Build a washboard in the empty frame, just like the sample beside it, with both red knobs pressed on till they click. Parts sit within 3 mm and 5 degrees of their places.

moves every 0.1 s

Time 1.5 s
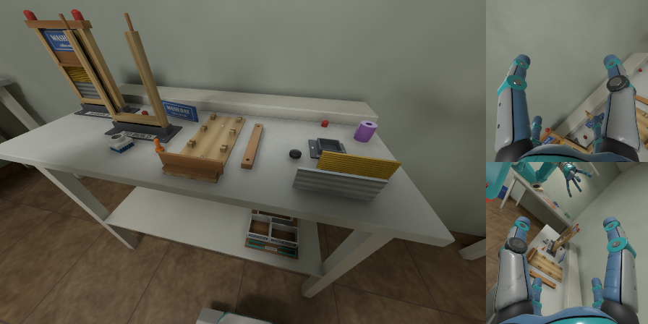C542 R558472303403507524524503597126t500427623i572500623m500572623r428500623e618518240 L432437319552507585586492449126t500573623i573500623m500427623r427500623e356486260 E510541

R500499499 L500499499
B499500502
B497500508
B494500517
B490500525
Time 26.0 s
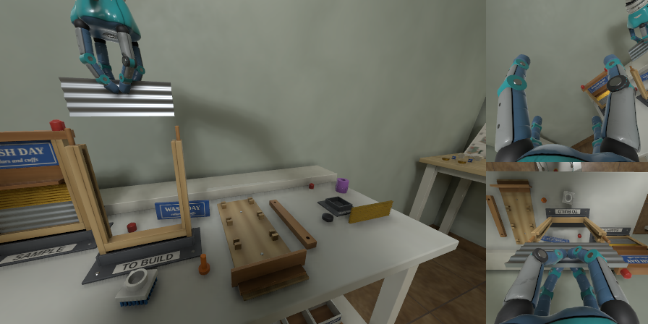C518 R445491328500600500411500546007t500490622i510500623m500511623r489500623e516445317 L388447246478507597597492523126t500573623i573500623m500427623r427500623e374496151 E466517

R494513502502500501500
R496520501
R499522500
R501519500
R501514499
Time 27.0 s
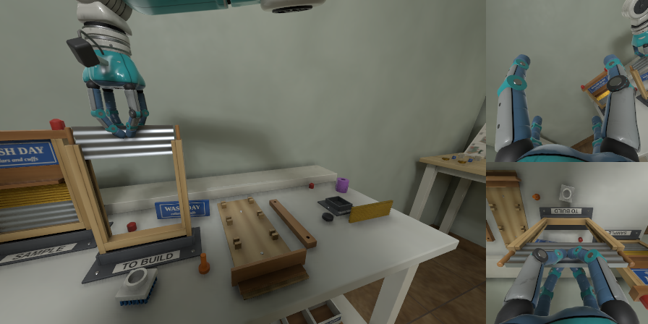C518 R444512328499600501411499546007t500490622i510500623m500511623r489500623e516454320 L388446246478507597597492523126t500573623i573500623m500427623r427500623e374495151 E466517

R501540500
R500543500
R500543500e496523503
R500543499e495522501
R501543499e494522500
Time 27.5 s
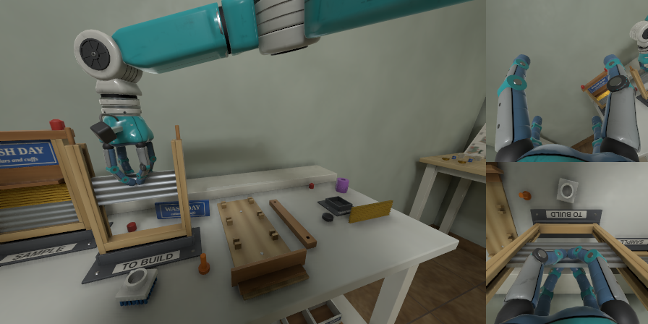C518 R443537328500600501411499546007t500490622i510500623m500511623r489500623e515466322 L388446246478507597597492523126t500573623i573500623m500427623r427500623e374495151 E466517

R501542500
R500539500i477499484m499477485r523499484
R500530499i477499484m499477485r523499484
R500520499i477499484m499477485r523499484
R501512500i477499484m499477485r523499484
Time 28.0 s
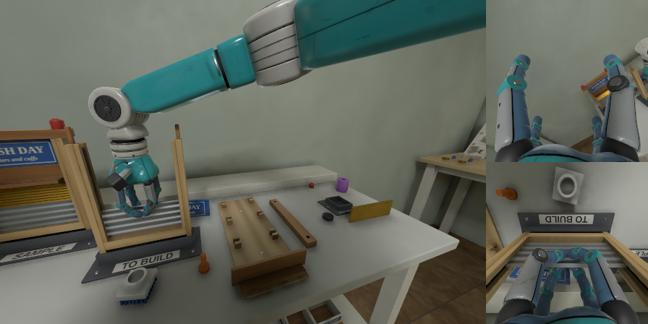C518 R443553328499600501411499546007t500490622i510500623m500511623r489500623e513477321 L388446246478507597597492523126t500573623i573500623m500427623r427500623e374495151 E466517

R501508500i477499484m499477485r523499484
R501503500i477499484m499477485r523499484
Ri477499484m499477485r523499484
Ri477499484m499477485r523499484
Ri477499484m499477485r523499484
Rt500511494i482499489m499482489r518499489
Rt500504498i494500497m500494497r506500497
R500499500t500499500i501500500m500501500r499500500
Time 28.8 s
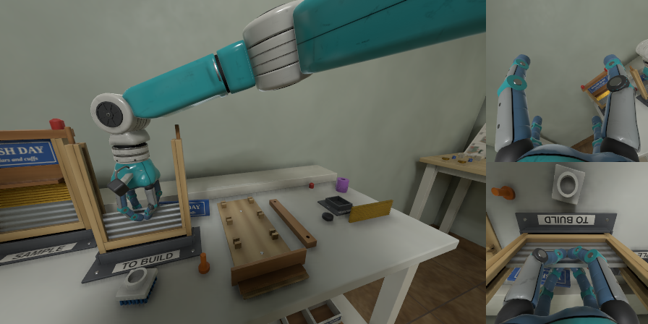C518 R443556328499600501411499546008t500490622i510500623m500511623r489500623e512479321 L388446246478507597597492523126t500573623i573500623m500427623r427500623e374495151 E466517

R500497500t500498500i502500500m500502500r498500500
R501495499t500497500i503500500m500503500r497500500
R501489499t500496500i504500500m500504500r497500500
R500482499t500487500i513500500m500513500r487500500
R500474499t500488500i513500500
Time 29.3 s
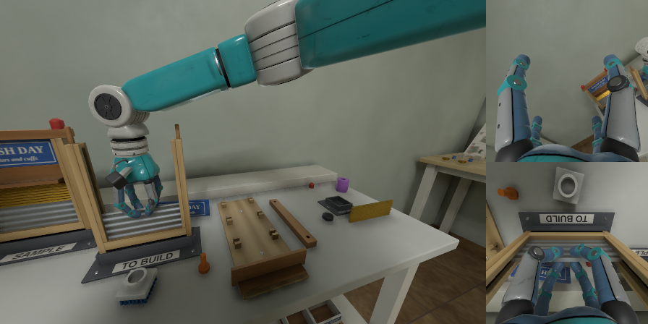C518 R443552328499600501411499546022t500482623i517500623m500518623r483500623e513476321 L388446246478507597597492523126t500573623i573500623m500427623r427500623e374495151 E466517

R500466499i510500500r491500500e502480502
R501457499i504500500m500504500e503473501
R501449499e504470500
R501446499e504472499
R502444500e504472498
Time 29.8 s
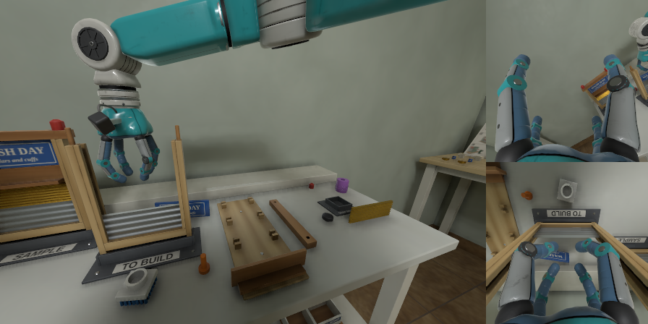C518 R443528328499600502411498546039t500474623i526500623m500526623r474500623e515462322 L388446246478507597597492523126t500573623i573500623m500427623r427500623e374496151 E466517

R508446501e510473500
R514448502e515473502
R525455504502501502500e529472508
R535462507504501506500
R544471509506500509500
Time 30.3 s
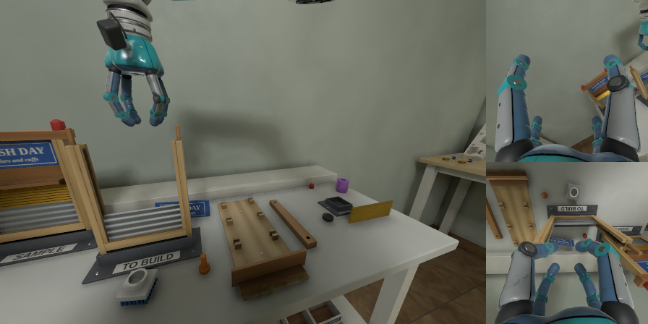C518 R452504330497600504412495547039t500474623i526500623m500526623r474500623e529447325 L388447246478507597597492523126t500573623i573500623m500427623r427500623e374496151 E466517

R549480510508500510500
R552489510510501510500
R553494510511501510500e569491503
R553499510511500508500
R553503509510501505500
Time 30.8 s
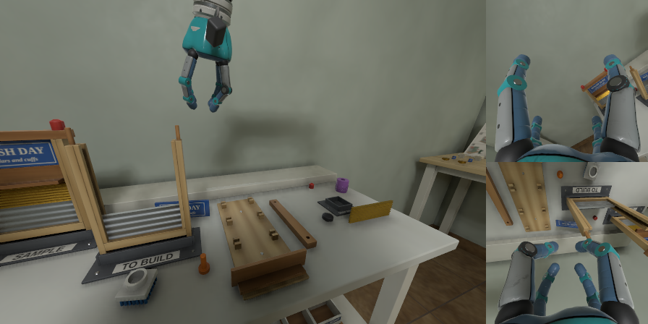C518 R481497337476594524416468543039t500474623i526500623m500526623r474500623e566441329 L388446246478507597597492522126t500573623i573500623m500427623r427500623e374496151 E466517

R552506510508501502500
R552508511505501499500
R551510512503501496500
R550512511502502494500
R549513511502502494500
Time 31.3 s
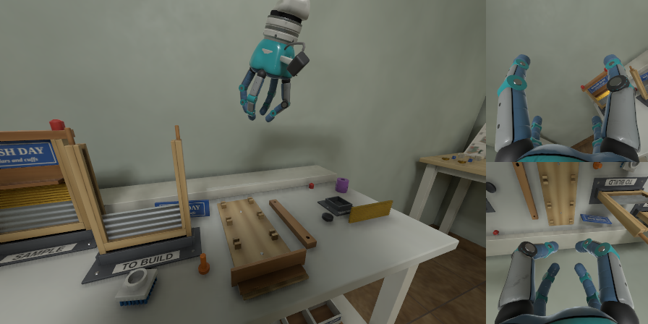C518 R510502344479592534416466542039t500474623i526500623m500526623r474500623e593446323 L388446246478507597597492523126t500573623i573500623m500427623r427500623e374495151 E466517

R549514511501501495500
R549515511500501494500
R549517511499502494500
R547518511495502493500
R547519512492501493500
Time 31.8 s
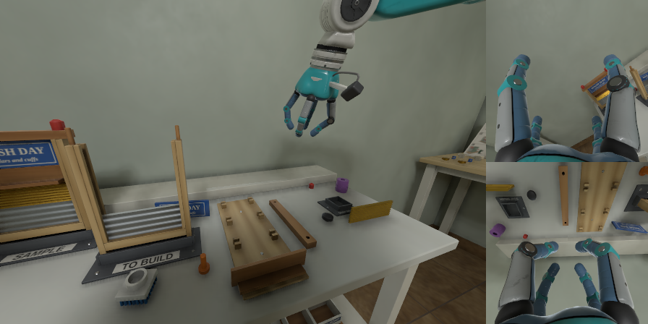C518 R537511350491594532414476545039t500474623i526500623m500526623r474500623e611451313 L388446246478507597597492523126t500573623i573500623m500427623r427500623e374495151 E466517

R547520512489501494500
R546520512487501495500
R546521512486500496500
R546523512487500497500
R545525512489500499500
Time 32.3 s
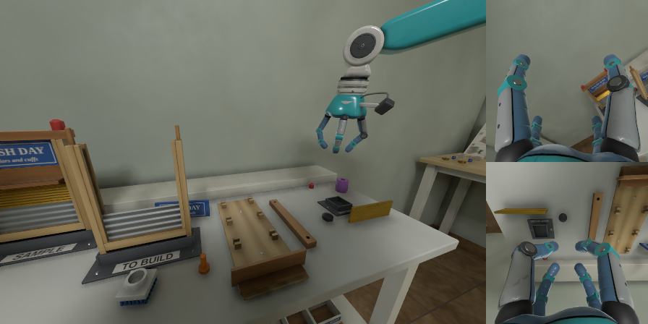C518 R563524356500600508413495549039t500474623i526500623m500526623r474500623e618454306 L388446246478507597597492523126t500573623i573500623m500427623r427500623e374495151 E466517

R544526511492500500500
R544527510496500500500
R543529510
R541532510
R538533509
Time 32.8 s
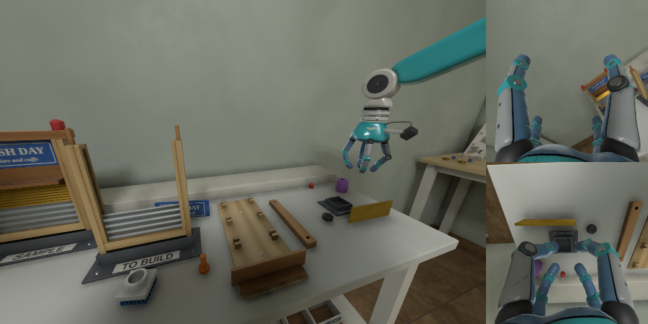C518 R585539361499600500413499550039t500474623i526500623m500526623r474500623e620456305 L388446246478507597597492523126t500573623i573500623m500427623r427500623e374495151 E466517

R531531508
R524528506
R514521503500501499500
R506513501e494501507
R503509500
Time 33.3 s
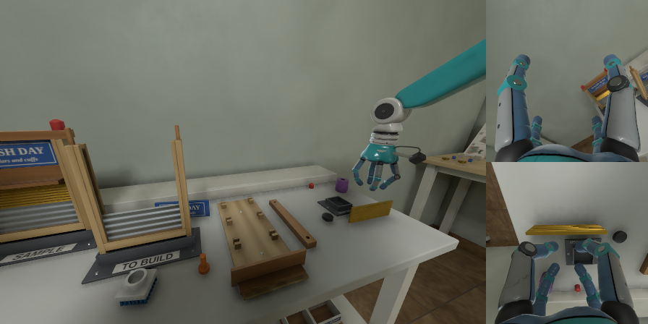C518 R599555364500600500413500550039t500474623i526500623m500526623r474500623e618459308 L388446246478507597597492523126t500573623i573500623m500427623r427500623e374495151 E466517

R502507501
hold
hold
R500499500
hold
R500500498
